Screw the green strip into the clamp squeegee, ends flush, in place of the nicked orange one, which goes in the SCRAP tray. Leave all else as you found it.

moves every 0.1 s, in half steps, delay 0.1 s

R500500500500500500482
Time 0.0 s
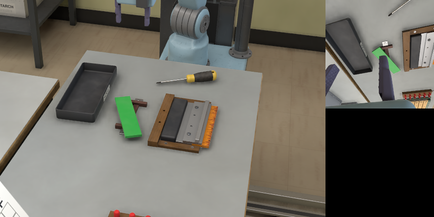C535 R491677601500600500598500478072e523611674

R507506500500506500500
R520518500500514500500
R541534502500526500500
R558548502500540500500
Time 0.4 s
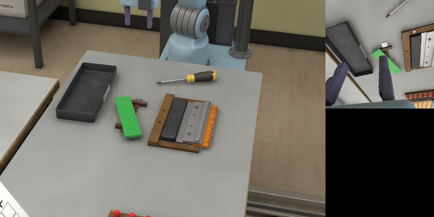C535 R494680601500600500596500471054e524611675

R570558504500550500500
R574562503500552500500
R577564503500554500500
R576564502500554500500
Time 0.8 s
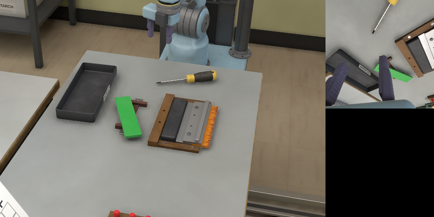C535 R509693602500600500578500438054e526611676

R577564503500554500500
R575564505500554500500
R572560504500554500500
R570558501500552500500
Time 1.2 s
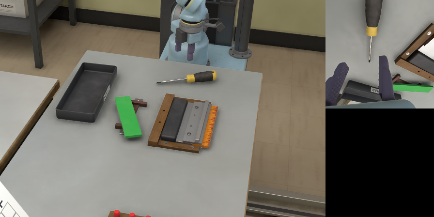C535 R526707603500600500547500412054e527611672

R560550501500544500500
R544536503500532500500
R524520502499518498500
R510508500
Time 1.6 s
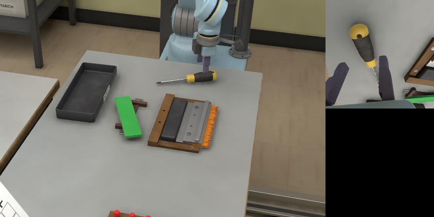C535 R538717603500600500520500402054e527613665

hold
R500500500500500500500
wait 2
R498510501
R494526505
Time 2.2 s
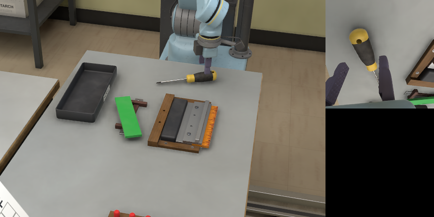C535 R538717603500600500519500402054e527613664

R495538506
R496544508
R498540507
R497526510
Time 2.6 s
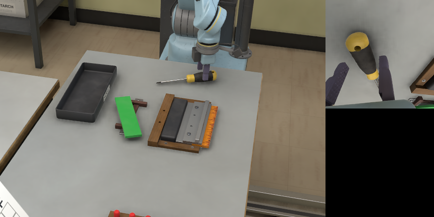C535 R537725604500600500519500402054e526614660

R497512510
R499504506
hold
R500500500500500500460
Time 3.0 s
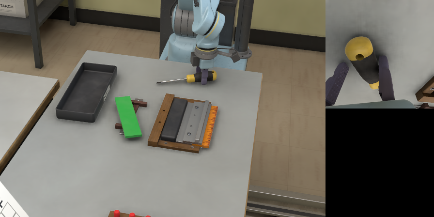C535 R537729606500600500519500402054e526614658

R500500500500500500460
R500500500500500500460
R500500500500500500460
R500500500500500500466
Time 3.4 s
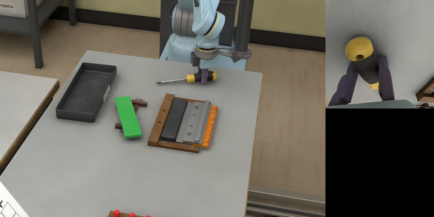C535 R537729606500600500519500402031e526614658

hold
hold
hold
R500486500
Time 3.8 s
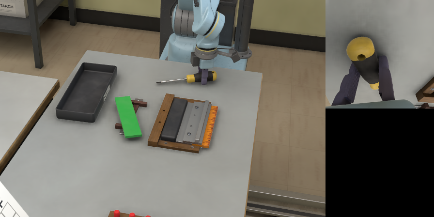C535 R537729606500600500519500402030e526614658

R500472500
R500458500
R500454500
R501456502
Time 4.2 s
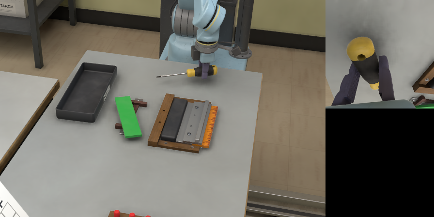C535 R537722606500600500519500402030e527613662

R500468500
R500482500
hold
hold
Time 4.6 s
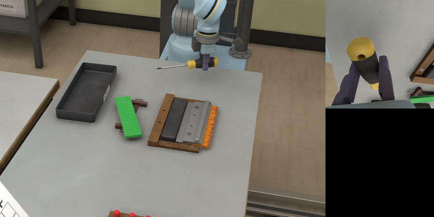C535 R537716606500600500519500402030e528612668

hold
R498488487502504489500
R496472471505510476500
R492454451506518461500
R494440440505522449500
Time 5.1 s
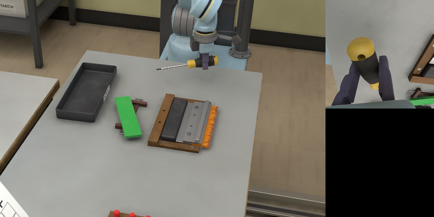C535 R536713603509600502515500401030e527612667

R490432433503524443500
R491432430500524443500
R491430430496524441500
R488428429494524440500
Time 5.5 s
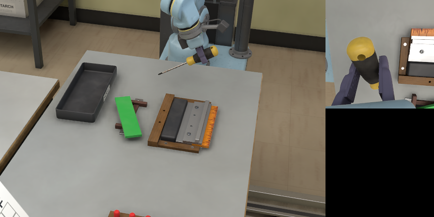C535 R534699589547588499498500400030e520614661

R488432432491524444500
R489436434489526444500
R491448440487524445500e456516477
R491462447485522446500
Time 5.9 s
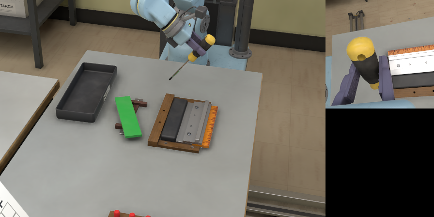C535 R532684574578560483479499402030e512617654

R493482456484522447500
R493498463481522450500
R493514470483518456500
R493524478486514463500
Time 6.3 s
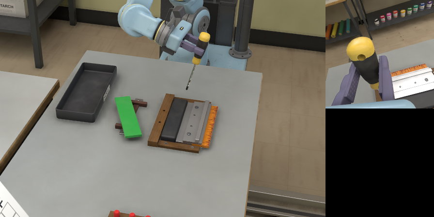C535 R530679563590519461461499408030e500623646

R497526490490508480500
R499522498
R501514502
hold
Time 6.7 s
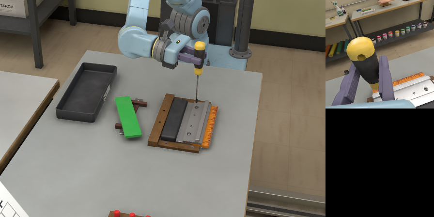C535 R529684561590505456456499410030e496626643

hold
R502500499
hold
R501504502
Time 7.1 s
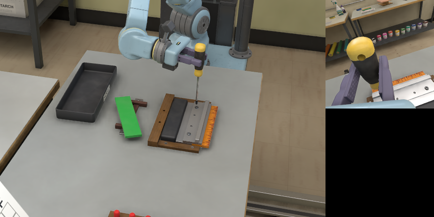C535 R529685561590506456456499410030e496626642

R501508502502500499500
R501510502
R501510502
R501508502
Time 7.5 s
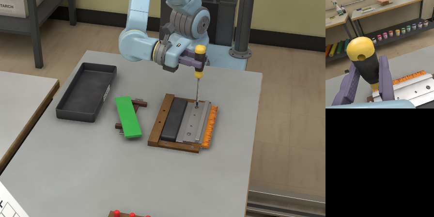C535 R530687561590506456456500410030e495627642

R500508500
R500508500
R500506500
R503504500500490500500
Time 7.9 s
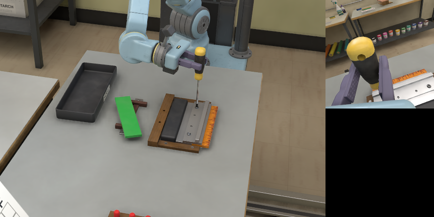C535 R529688561590506456456500410030e495627641

R504504502501478502500
R506504501500470500500
R505504504500466500500
R507504502500464500500
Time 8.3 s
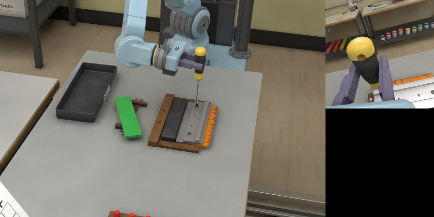C535 R530688561596506472472500404030e492630638

R505504504498464501500
R505504504498464501500
R505504504497466500500
R505504504497466500500
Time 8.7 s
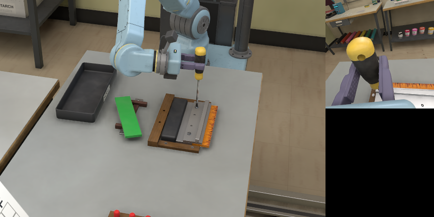C535 R532688562600506498498500400030e487637631

R504506502499466498500
R504506502499466498500
R504506505498466501500
R504506505498468501500
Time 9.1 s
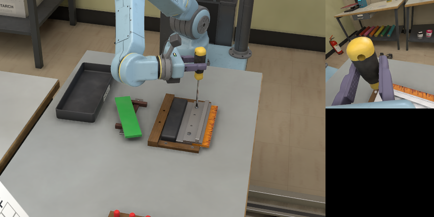C535 R533688563597505523523500403030e483645624

R502506503497472500500
R501506502499484498500
R500506500
hold
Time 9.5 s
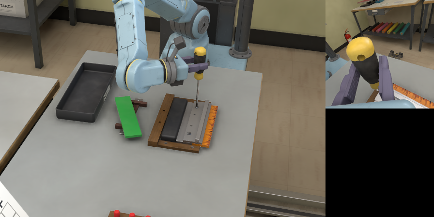C535 R533688564592505538539500408030e482651619

hold
R500504497498512501500
R499500496498522501500
R499490498
R496478495498508501500
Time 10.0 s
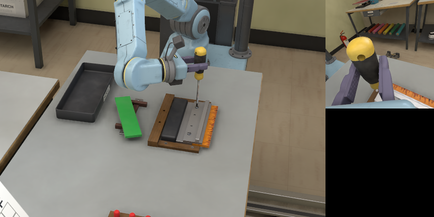C535 R533688563595505531531500405030e482649621

R492474476498516501500
R489480454500530500500
R482490431502542499500
R477496418500552500500
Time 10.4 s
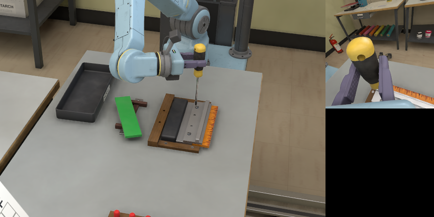C535 R531683558598506518518499402030e485645623

R473500413500558500500
R473500416500558500500
R473502423500552500500
R476506431500548500500
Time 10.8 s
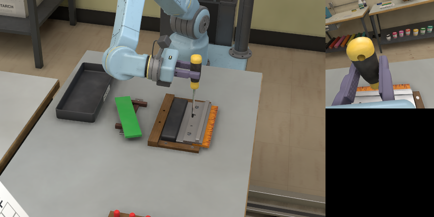C535 R526683540597506478478500402030e489642623

R487514458500530500500
R495522484500512500500
hold
R500506500
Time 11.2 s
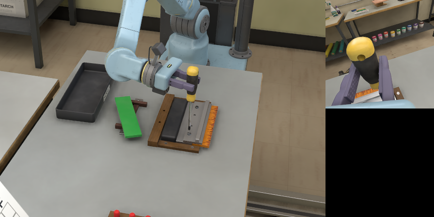C535 R523686530590506457456499410030e492642622

hold
hold
R501504502
R501506502503502500500
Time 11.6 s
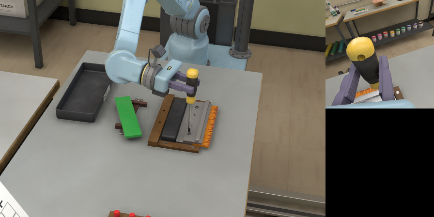C535 R523687530590506456456500410030e491642622

R500506500e494502502
R500504500500500500500
R500508500
R501508502500498500500
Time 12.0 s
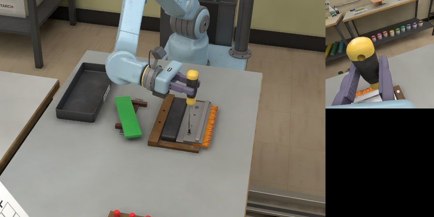C535 R523688530589506456456500410030e490643622

R503504500500488500500
R503506500500476500500
R506506501500470500500
R507506502500466500500
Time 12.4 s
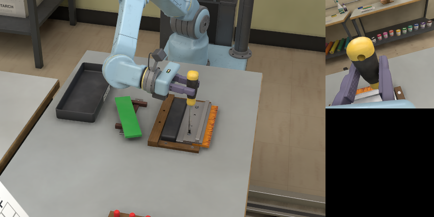C535 R524688530595506469469500405030e488648618

R507506502500464500500
R504506502500466500500
R505506504500466500500
R505506504500464500500
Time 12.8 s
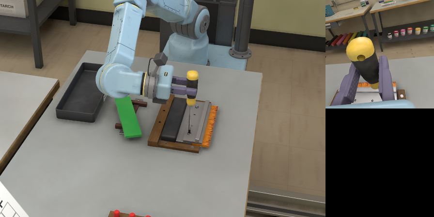C535 R525688531599507491491500400030e487656612

R505506504500464500500
R505506504499466498500
R505506504499468498500
R504506502500472500500
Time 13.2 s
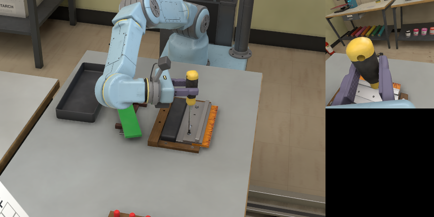C535 R526688532598507518518500402030e487669604

R503506500500484500500
hold
R500506500499498498500
hold
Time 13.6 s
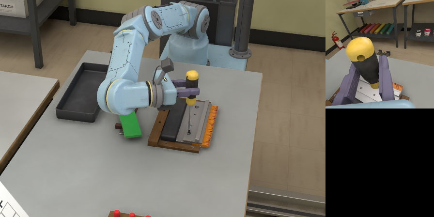C535 R526688532596507528528500404030e489677599

R502506499
R502506499500502500500
R500504497500512500500
R498500497500522500500
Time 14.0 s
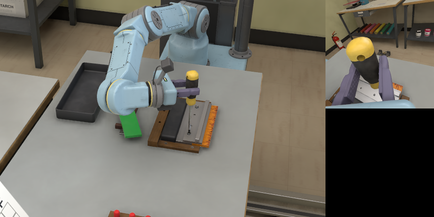C535 R526688532596507527527500404030e489677599

R499486498500518503500
R500470503499506506500
R503464518497500520500
R506466535494500539500
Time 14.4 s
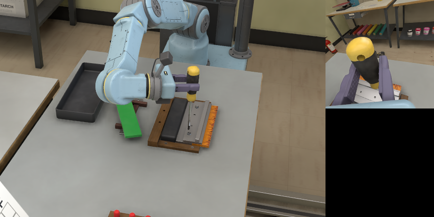C535 R526684532598510517517500402030e488668604

R510476555491500551500
R511496566490500557500
R511518576491500556500
R512534581492498550500
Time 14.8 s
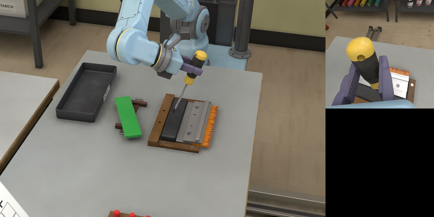C535 R528681545587547515517499401030e494648615

R512546578493498545500
R512550578493498542500
R511550576494500539500
R512552573496500538500
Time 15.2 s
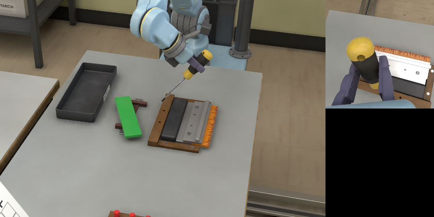C535 R531693564564576511518499402030e508626635

R512550573494498536500
R512548573494498536500
R510548575493500538500
R510548575494500539500
